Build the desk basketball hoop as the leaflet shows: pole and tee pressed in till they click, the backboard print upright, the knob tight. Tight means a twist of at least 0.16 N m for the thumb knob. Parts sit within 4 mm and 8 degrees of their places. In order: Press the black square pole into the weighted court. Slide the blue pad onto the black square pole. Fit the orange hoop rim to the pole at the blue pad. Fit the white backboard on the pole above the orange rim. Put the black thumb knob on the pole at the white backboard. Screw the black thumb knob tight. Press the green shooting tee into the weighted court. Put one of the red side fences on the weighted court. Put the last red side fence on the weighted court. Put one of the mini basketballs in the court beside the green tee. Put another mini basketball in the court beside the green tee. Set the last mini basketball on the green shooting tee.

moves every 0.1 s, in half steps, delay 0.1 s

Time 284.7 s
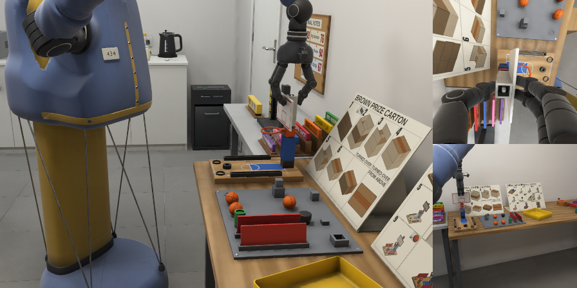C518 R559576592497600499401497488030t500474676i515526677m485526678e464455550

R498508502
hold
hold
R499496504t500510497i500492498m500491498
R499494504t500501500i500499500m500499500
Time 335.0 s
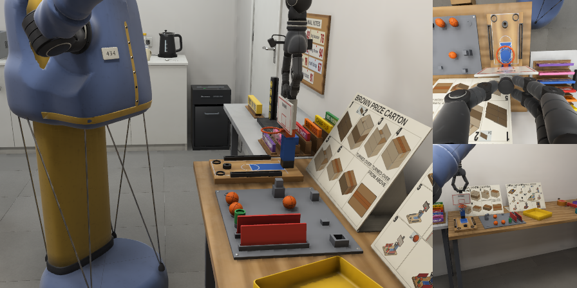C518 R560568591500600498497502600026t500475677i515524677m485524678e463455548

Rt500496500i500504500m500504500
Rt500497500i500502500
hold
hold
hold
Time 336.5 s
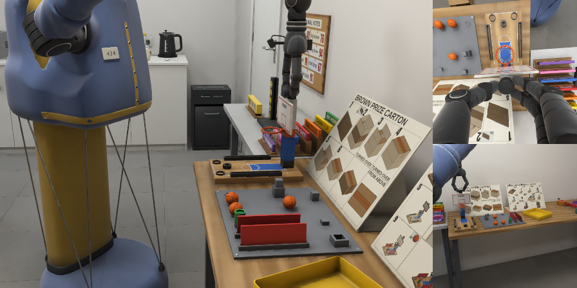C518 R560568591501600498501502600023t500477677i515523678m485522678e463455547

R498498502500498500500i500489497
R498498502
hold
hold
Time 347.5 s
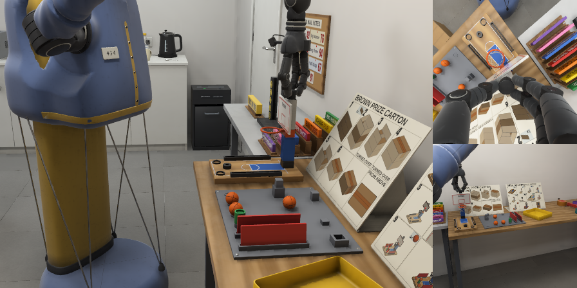C518 R559568591500600498559502581022t500477677i515523678m485521678e463457545

R498498502500528498500e500488514
R499498504500536498500
R499498504500538500500t500515495i500488496m500488496
R498498502500538500500t500514495i500489496m500489496e507512495
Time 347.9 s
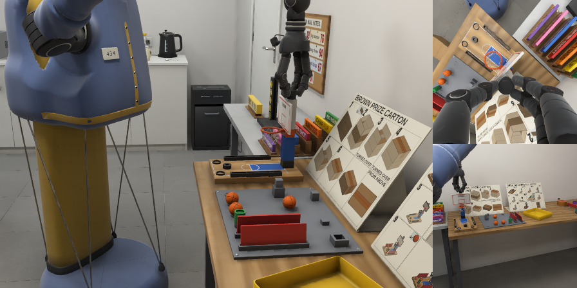C518 R559568591500600498574501567022t500477677i515523678m485521678e462456546

R498498502500538498500
R499498504500538498500e501494506
R499498504500538500500e500488514
R499498504500534500500t500515494i500487496m500487495
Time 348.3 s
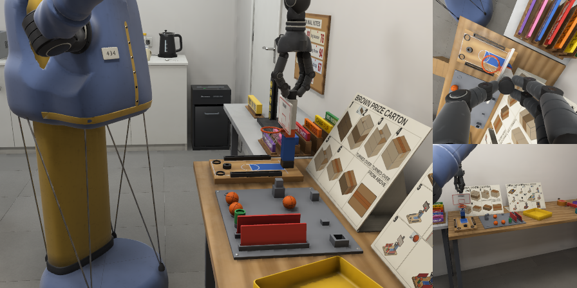C518 R559568591500600498590501543022t500477677i515523678m485522678e463456546

R499498504500528500500t500513495i500489496m500488496
R498498502500516500500t500515494i500488496m500487495
Rt500514495m500488496
Rt500513495i500489496
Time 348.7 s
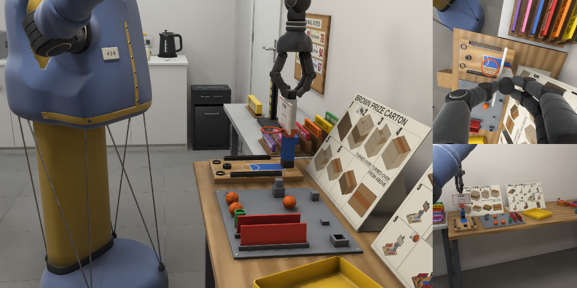C518 R559568591500600498596501527022t500478676i515523678m485521678e463456546

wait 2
R499498504500502498500
R499498504500506498500
R498498502500508500500
R499498504500508500500
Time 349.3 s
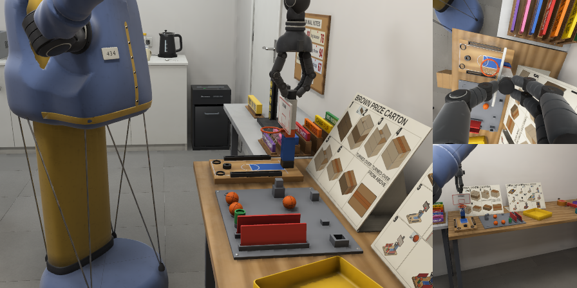C518 R559568592500600498597500525022t500477676i515523678m485522678e462456546

R499498504500508500500
R498498502500508500500
R499498504500508500500t500514495i500488496
R499498504500508500500t500513496i500489497
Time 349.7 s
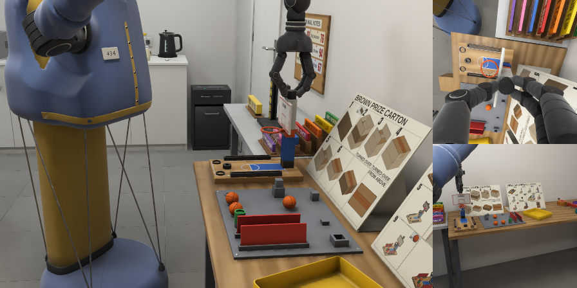C518 R559568592500600498598500519022t500477676i515523678m485522678e463457545

R499498504500508500500
R499498504500508500500t500515495i500487496m500487495
R499498504500508500500t500517493i500486495m500485494
R499498504498508500500t500519493i500484495m500484494e503500504
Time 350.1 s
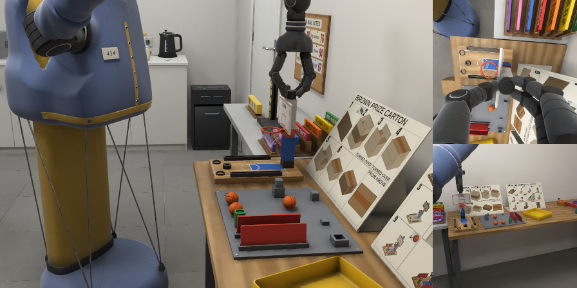C518 R559568592500600498599501513022t500478677i515523678m485522678e463458545

R498498502498508500500
R499498504500508500500
R498498502500508498500e500500500
R498498502500508498500e499492508
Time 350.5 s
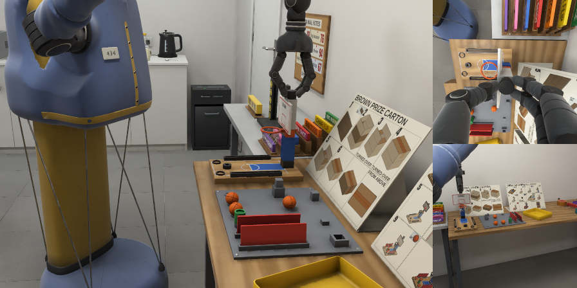C518 R559568592499600498600501507022t500478676i515523678m485522678e463458545

R499498504500508500500e500490512
R499498504500508500500t500513495i500488496m500488496e501492510
R498498502500508500500t500514495i500487496m500487496e503498504
R498498502500508500500t500517494i500486495m500485495
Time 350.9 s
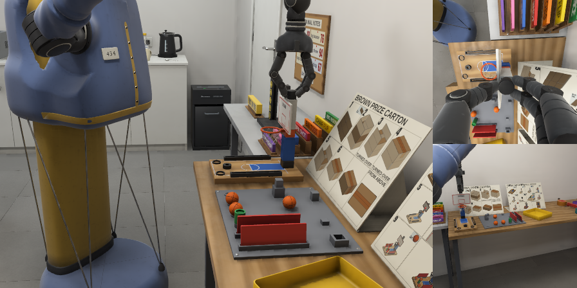C518 R559568592500600498600500501022t500478676i515523678m485522678e462455547

R498498502500508500500t500515494i500487495m500486495
R498498502500508500500t500513496i500489497m500488496
R499498504500508500500
R499498504498508498500t500514495i500488496m500487495
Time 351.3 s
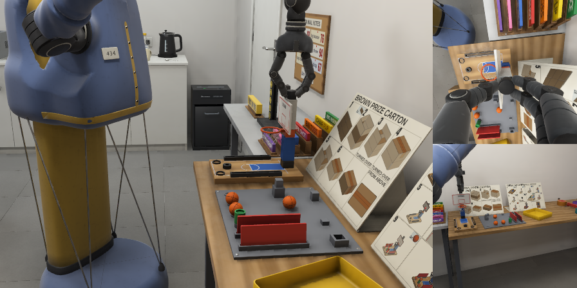C518 R559568592500600498600500495022t500478677i515523678m485522678e462455547

R498498502498508498500t500516494i500486495m500486495
R499498504500508500500t500518493i500485494m500484494
R499498504500508500500t500513496i500488496m500488496
R498498502500508500500
